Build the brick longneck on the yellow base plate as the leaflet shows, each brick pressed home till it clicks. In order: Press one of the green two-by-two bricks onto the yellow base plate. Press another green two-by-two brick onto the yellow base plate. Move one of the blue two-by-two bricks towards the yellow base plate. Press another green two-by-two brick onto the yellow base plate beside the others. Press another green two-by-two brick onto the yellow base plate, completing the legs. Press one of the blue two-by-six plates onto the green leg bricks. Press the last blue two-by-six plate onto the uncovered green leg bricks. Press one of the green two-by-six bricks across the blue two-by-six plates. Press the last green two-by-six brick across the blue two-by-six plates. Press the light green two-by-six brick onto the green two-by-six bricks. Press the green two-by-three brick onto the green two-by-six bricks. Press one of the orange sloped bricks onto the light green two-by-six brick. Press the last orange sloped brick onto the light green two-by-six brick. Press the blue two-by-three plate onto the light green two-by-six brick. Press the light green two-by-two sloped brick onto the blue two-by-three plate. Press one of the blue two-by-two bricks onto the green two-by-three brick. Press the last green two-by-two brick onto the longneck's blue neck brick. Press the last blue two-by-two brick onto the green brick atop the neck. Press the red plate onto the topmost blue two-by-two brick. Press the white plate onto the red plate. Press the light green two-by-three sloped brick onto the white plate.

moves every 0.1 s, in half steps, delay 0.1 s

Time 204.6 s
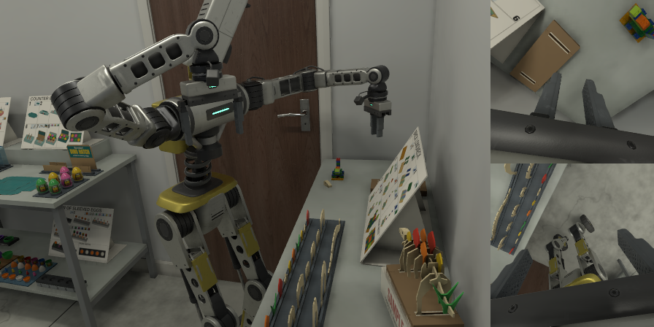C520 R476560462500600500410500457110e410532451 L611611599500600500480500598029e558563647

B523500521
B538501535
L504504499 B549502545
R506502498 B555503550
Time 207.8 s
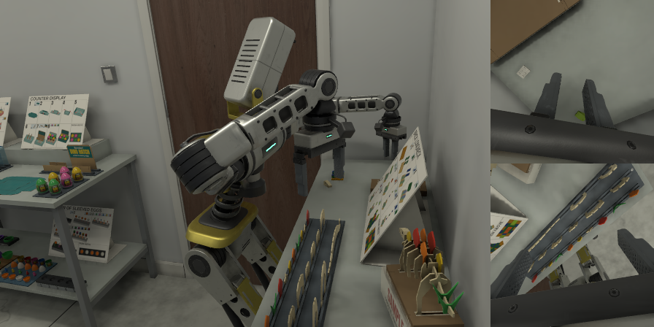C520 R532590450500600500422500437110e471562422 L630641615500600500457500590029e567592649

hold
hold
hold
L515508488500508500500
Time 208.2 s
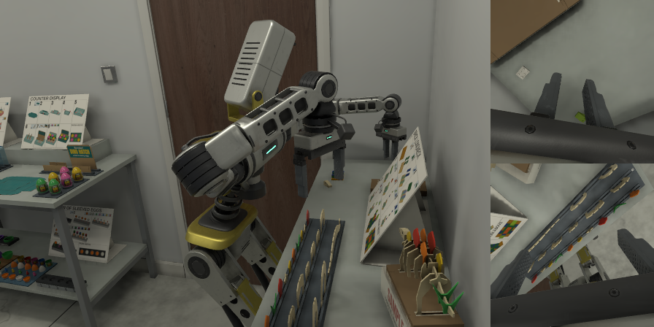C520 R532590450500600500422500437110e471562423 L630641615500600500457500590029e567593649

L531514475500520500500
L548526462500538500500
L557536456500550500500
L557542452500554500500
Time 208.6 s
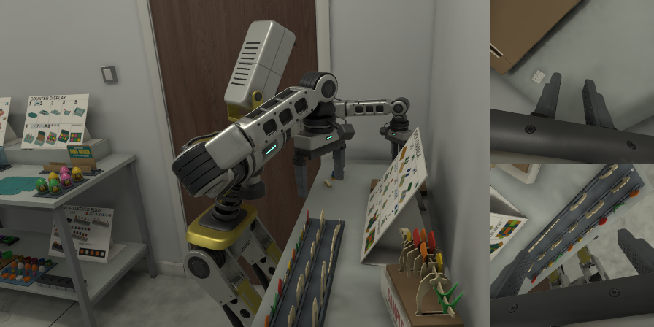C520 R532590450500600500422500437110e471562423 L638645609500600500476500597029e572594644

L553542457500550500500e547508444
L539538469499538498500e532506458
L526530481499524498500e519506472
L512518491
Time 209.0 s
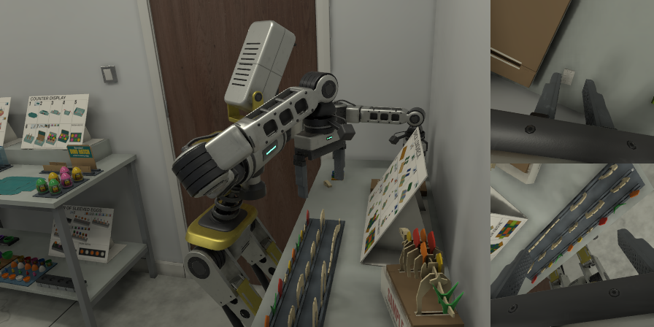C520 R532590450500600500422500437110e471563423 L648654601499600500508500600029e582596632

hold
hold
hold
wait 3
L499500502500502500500
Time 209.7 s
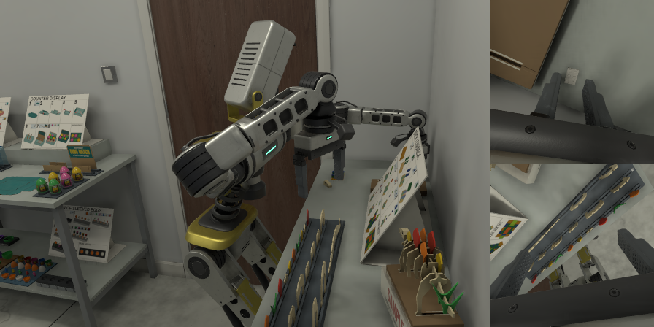C520 R532590450500600500422500437110e471562423 L649655600499600500511500599029e583596631

hold
hold
hold
L499516498
L497530497501500498500
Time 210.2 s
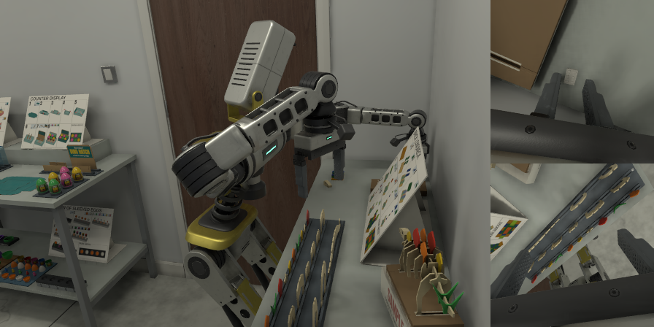C520 R532590450500600500422500437110e471563423 L648655601499600500511500599029e583596631

L499530498
L500518500500500500500
L500510500
L500506500
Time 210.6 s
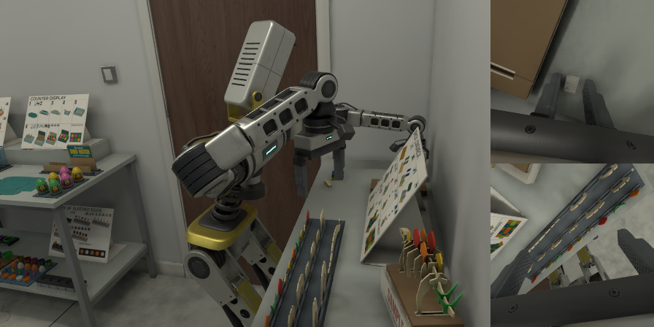C520 R532590450500600500422500437110e471563423 L648661600500600500511500599029e583598631

L500502500
L500500500500500500471
hold
hold
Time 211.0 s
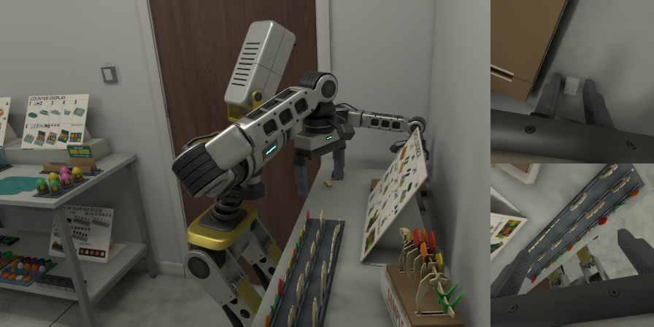C520 R532590450500600500422500437110e471563423 L648661600500600500511500599017e583598631

hold
L498498501
L489484505500496500500
L476470513500488500500
L451464527500474500500
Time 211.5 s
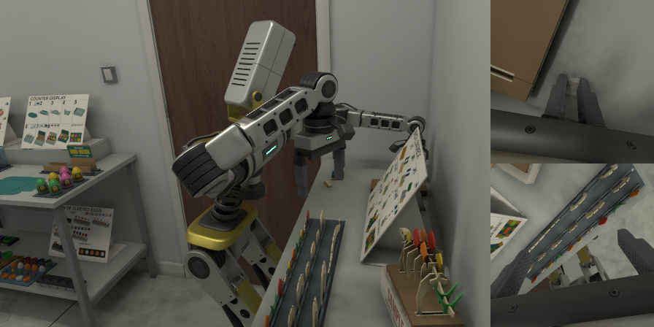C520 R532590450500600500422500437110e471563423 L647660601500600500510500599015e582598632

L428466540500462500500
L412464549500450500500
L406462552499442502500
L404460553499436502500
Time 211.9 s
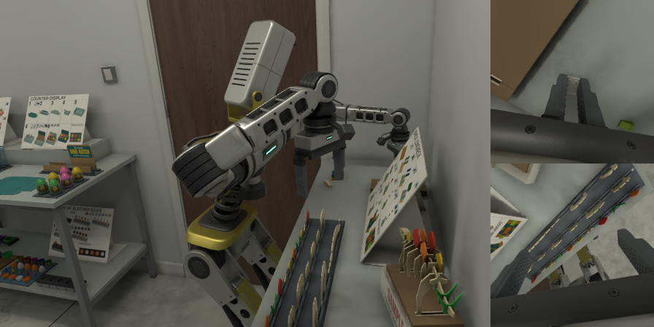C520 R532590450500600500422500437110e471563423 L633652608501600501484500599015e571595645

L404460553499432502500
L404460553501430502500
L402462553501432502500e402498543
L402464553500434500500e398504536
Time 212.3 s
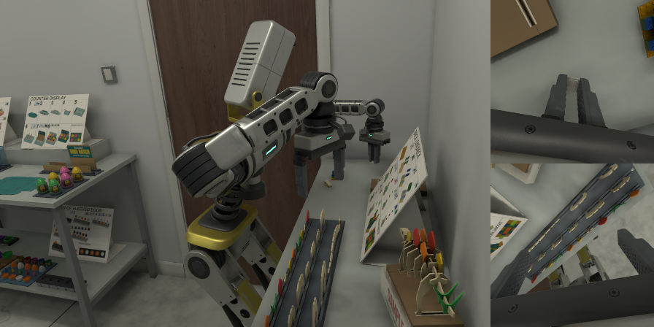C520 R532590450500600500422500437110e471563423 L613644620501600500439500580015e552592658

L402470553499438502500e396504528
L410480551499446502500e398504521
L419494545499456502500
L440510533501468502500
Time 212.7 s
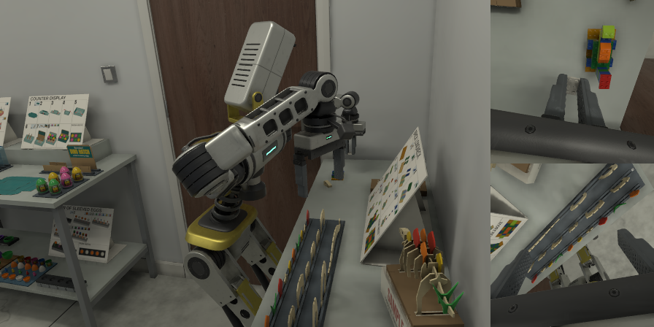C520 R532590450500600500422500437110e471563423 L593638631501600500411500545015e529593664

L464520520501480502500
L486518510500490500500
L495508503
hold
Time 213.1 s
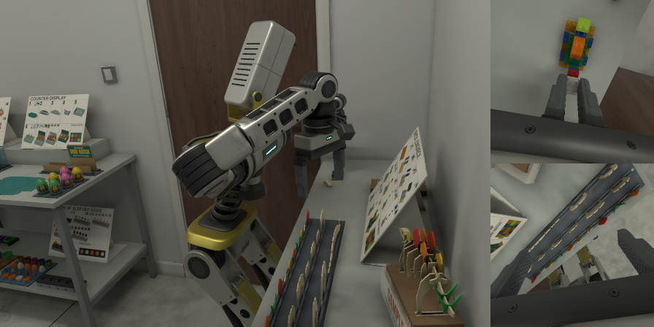C520 R532590450500600500422500437110e471563423 L584640636500600500404500530015e518593664

hold
L502500499
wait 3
L500508500
L499514498502500499500
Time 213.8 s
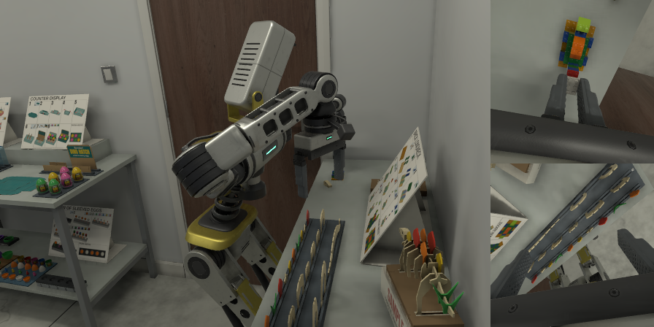C520 R532590450500600500422500437110e471563423 L584641636500600500404500529015e518593664

L499516498
L500514500
L500512500
L500510500
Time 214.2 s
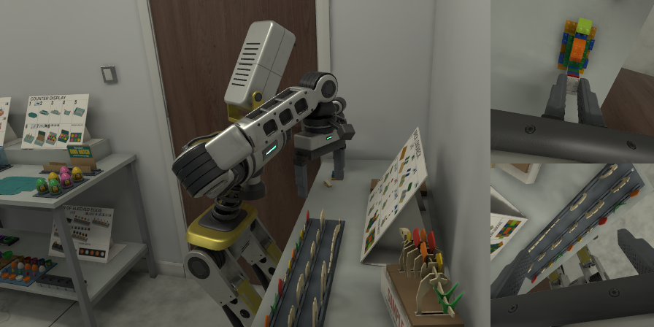C520 R532590450500600500422500437110e471563423 L584644635500600501404500529015e518593664

hold
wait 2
L498512499499500502500
L498518499
L495520497
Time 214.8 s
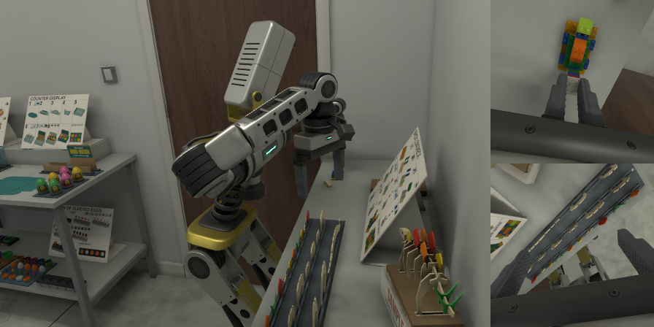C520 R532590450500600500422500437110e471563423 L584644636501600501404500529015e518592664

L495522497
L495522497
L495520497497500505500
L498512499e502506501
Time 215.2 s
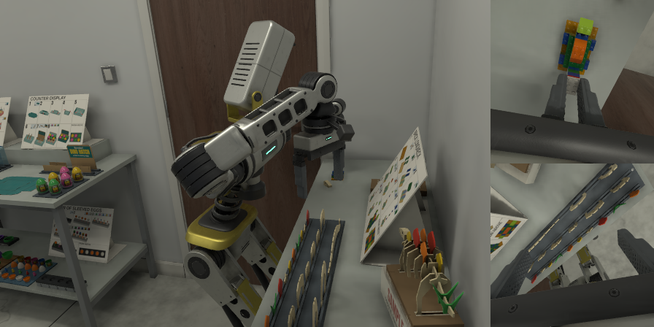C520 R532590450500600500422500437110e471563423 L584645635501600501404501529015e518592664

L500504500499500502500e500508500
L500502500
L500502500498500501510
L500502500498500501507
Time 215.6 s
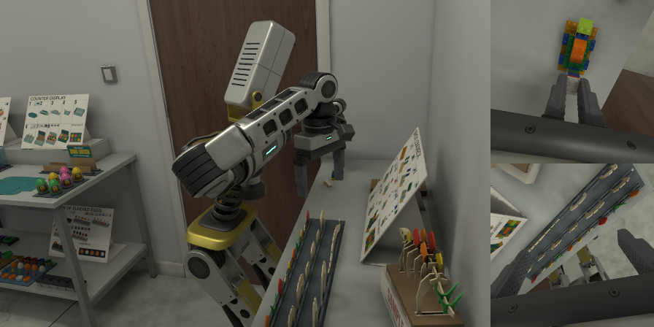C520 R532590450500600500422500437110e471563423 L584645635500600501404500529016e518593664

L500502500500500500500
hold
L500496500
L506480500
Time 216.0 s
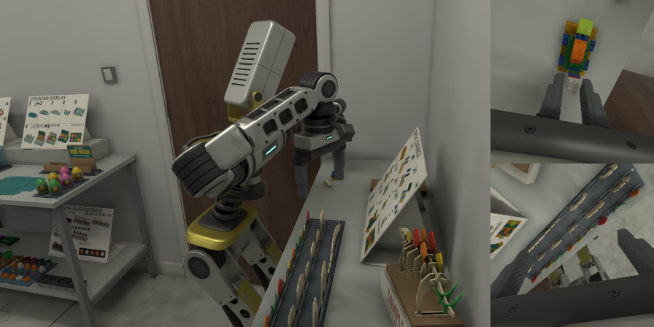C520 R532590450500600500422500437110e471563423 L584645635500600500404500529022e518593664

L519466501502496499507
L549472504502492499500
L578486506500490500500
L599500507500486500500
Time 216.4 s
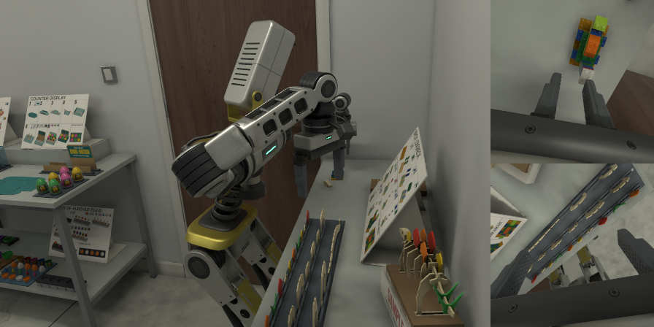C520 R532590450500600500422500437110e471562423 L591639636500600501403500526029e523593664

L608510508500482500500
L610516508500480500500
L610520508499480498500
L608522508499480498500
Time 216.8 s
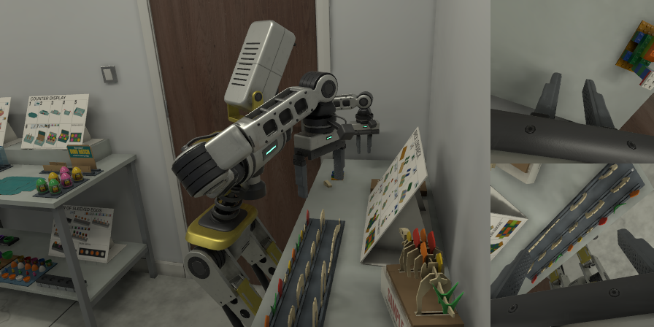C520 R532590450500600500422500437110e471563423 L614642638499600500401499513029e544592661

L608524508501480498500
L608526508501480498500
L605528507501482498500
L597530507501484498500
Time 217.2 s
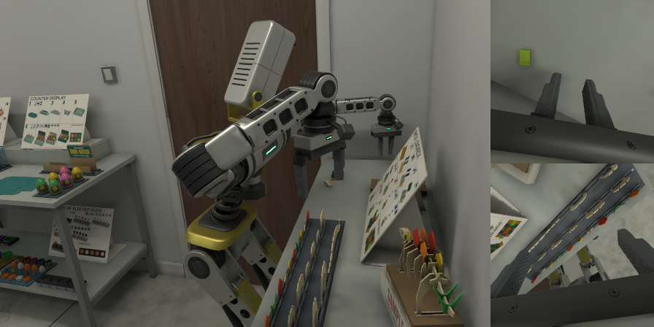C520 R532590450500600500422500437110e471563423 L637647639499600500400499498029e563594651

L585530506501488498500e577506425
L557532505502490499500
L534530503501494498500
L516522504
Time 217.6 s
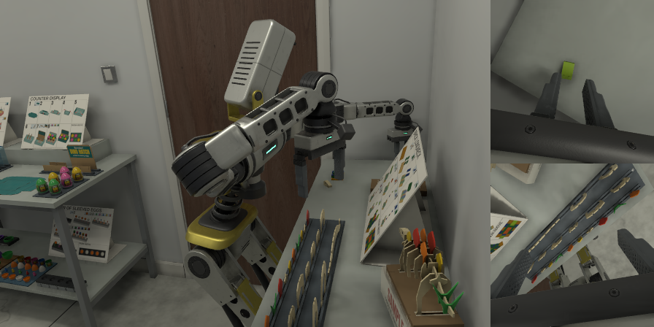C520 R532590450500600500422500437110e471562422 L651653640499600500401499490029e580595636

hold
hold
hold
L481496499500502500494
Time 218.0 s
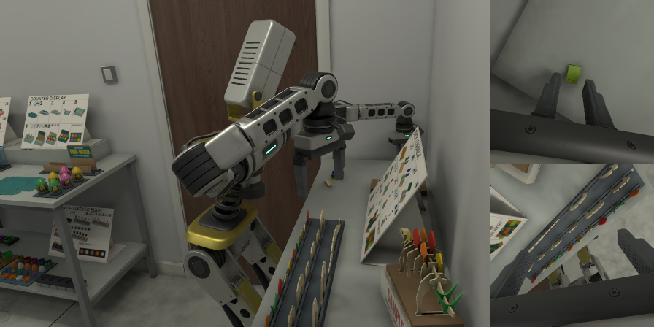C520 R532590450500600500422500437110e471562422 L653655640500600500401500489029e581597634

L458492499500504500500
L435484497500508500500
L420476495498512501500
L407468494498514501500
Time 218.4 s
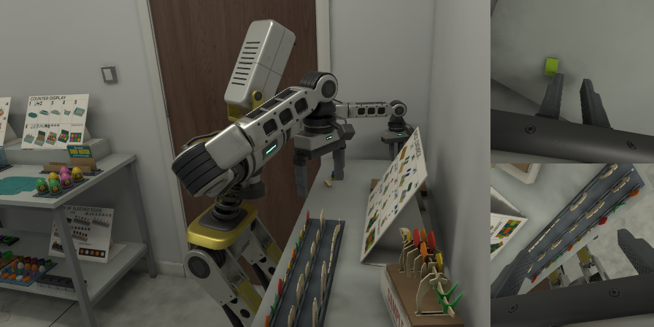C520 R532590450500600500422500437110e471562422 L643653640500600501400500493023e573595643

L399464494501516502500
L398462492501520502500e415490552
L398462492499520502500e416496543
L399464494499520502500e415500537
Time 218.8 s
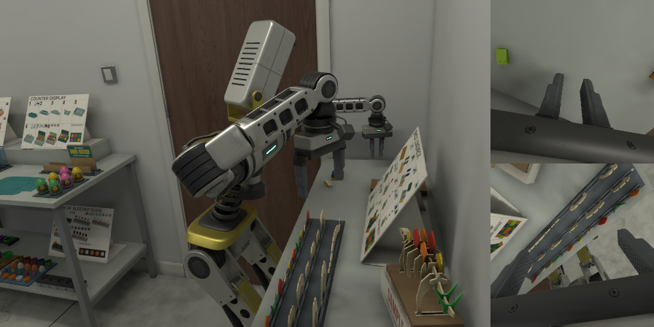C520 R532590450500600500422500437110e471562423 L622645638501600501400501506023e555592656

L399464494499520502500e415500529
L398468492498520501500e415502523
L398472492499518502500
L405482494499516502500
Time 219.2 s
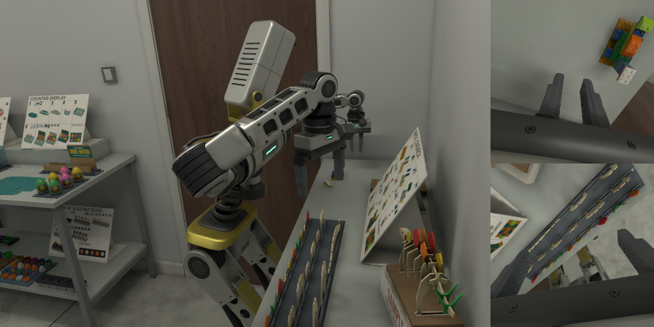C520 R532590450500600500422500437110e471562423 L600638637501600500402501520023e536592663

L418496495501514502500
L441512497501510502500
L466522497
L485518498498502501500
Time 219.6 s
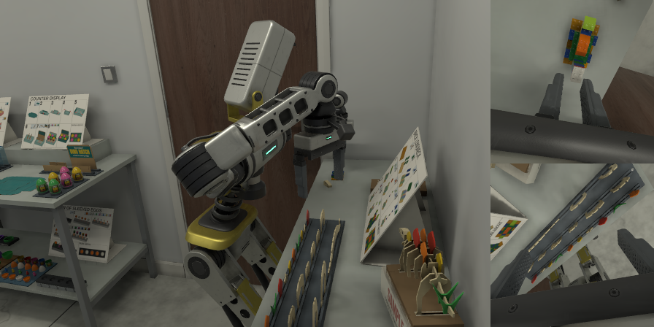C520 R532590450500600500422500437110e471562423 L585638636500600501404500529023e520592664

hold
hold
hold
hold
L500510500
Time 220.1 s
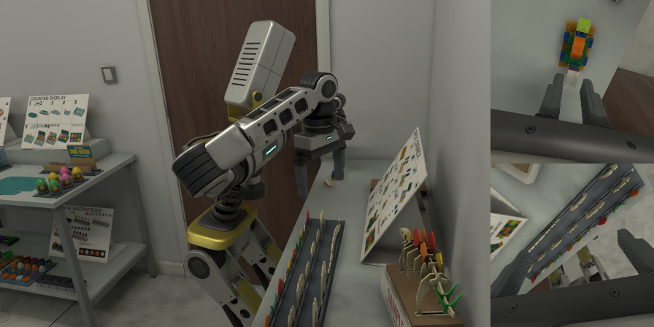C520 R532590450500600500422500437110e471562423 L584640635500600500404500529023e518592664

L499520498
L498522499
L499514498
L500508500
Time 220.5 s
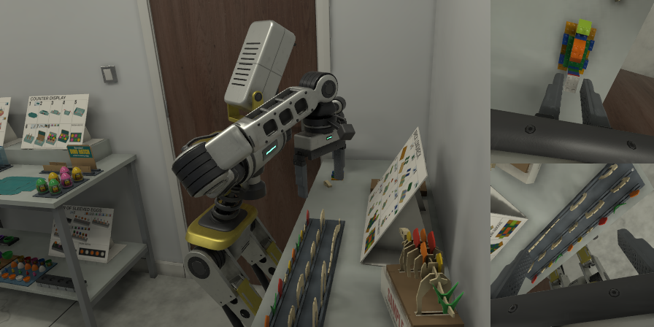C520 R532590450500600500422500437110e471563423 L584643635500600500404500529023e518592664

L500504500
hold
hold
L500500500500500500477
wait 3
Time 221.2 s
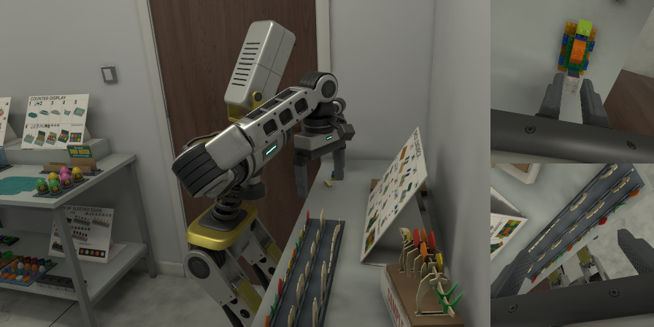C520 R532590450500600500422500437110e471563423 L584644635500600500404500529023e518592664

hold
hold
hold
L500498500
L500494500
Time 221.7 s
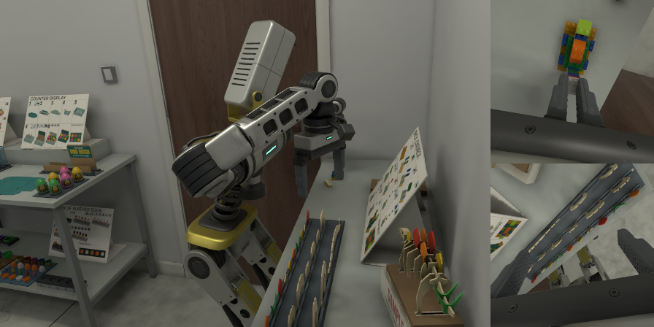C520 R532590450500600500422500437110e471563423 L584644635500600500404500529012e518592664

hold
hold
hold
L500502500
L500504500e502508501
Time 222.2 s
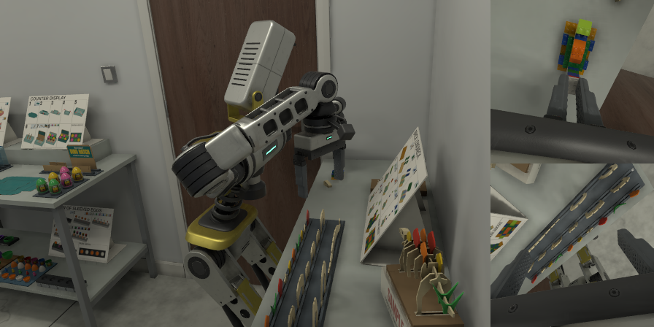C520 R532590450500600500422500437110e471563423 L584643635500600500404500529012e518592664

L500504500
L500502500
L500502500
hold
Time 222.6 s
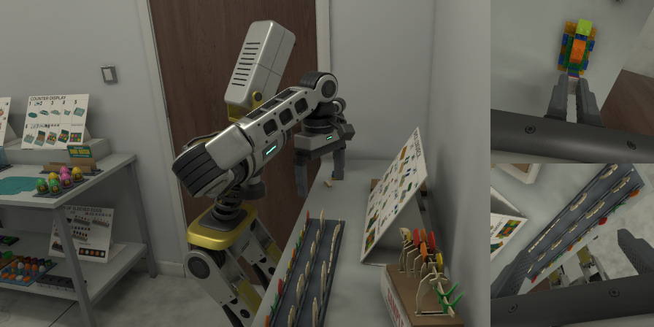C520 R532590450500600500422500437110e471562423 L584644635500600500404500529012e518593664

hold
L500500500500500500510
hold
hold
L500502500
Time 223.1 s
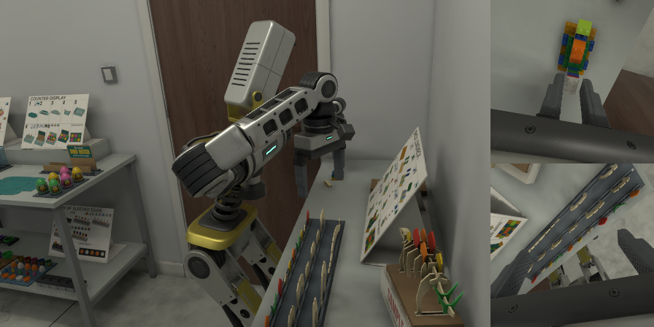C520 R532590450500600500422500437110e471563423 L584644635500600500404500529022e518593664

L502492499500498500500
L511474501
L534468503500496500507
L566478505500492500500
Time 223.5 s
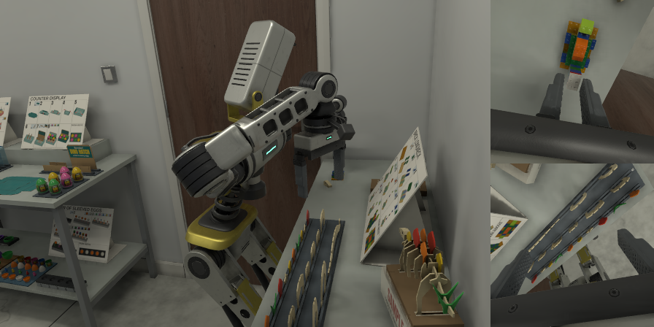C520 R532590450500600500422500437110e471563423 L586640635500600500404500528022e519593664

L591494507500486500500
L603506507500482500500
L610514508500482500500
L610518508502480499500
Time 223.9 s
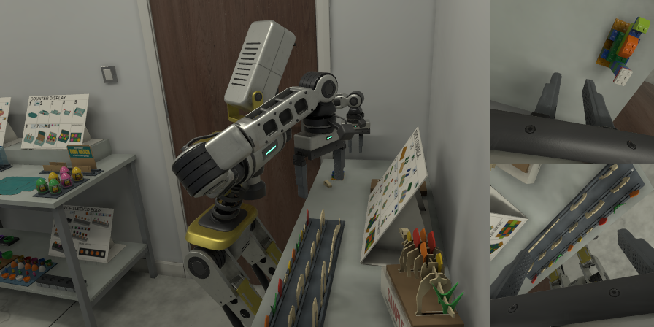C520 R532590450500600500422500437110e471563423 L605640637500600500402500518029e535592663

L610522508502480499500
L608524508501480498500
L608526508501480498500
L608528508501482498500
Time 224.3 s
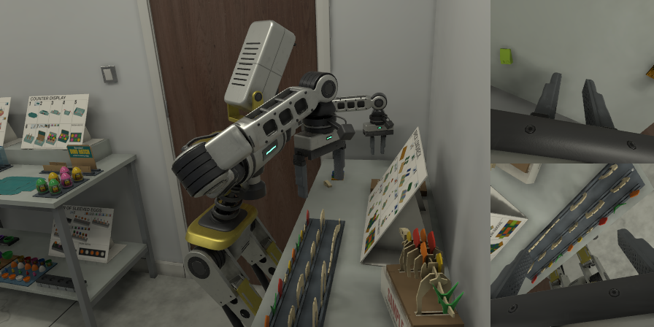C520 R532590450500600500422500437110e471563423 L628645638499600500400499503029e556593656

L602528510501484498500
L591530509501486498500
L570532506501488498500
L545536505501492498500e546508448
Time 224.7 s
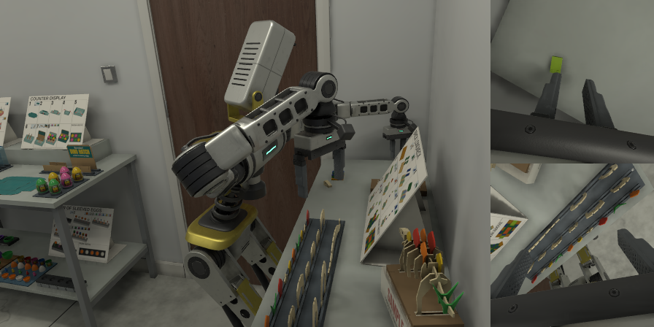C520 R532590450500600500422500437110e471563423 L649651640499600500400499491029e575595641

L524528506e525504470
hold
L502502501
hold
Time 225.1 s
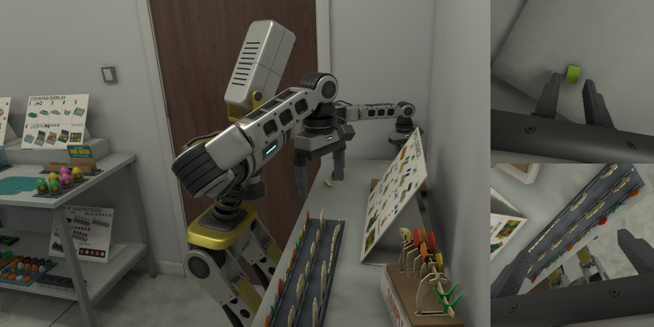C520 R532590450500600500422500437110e471562422 L653656640500600500401500489029e581597634

hold
L500514500
L499526498
L501528498
